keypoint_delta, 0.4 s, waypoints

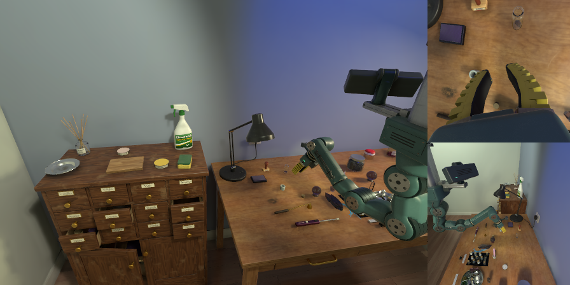R 469 681 1055, -30 89 35, 83 7 55, 31. Base. Camera 778, 0 43 90, 100 0 0

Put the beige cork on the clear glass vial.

R482525429557527459560521433
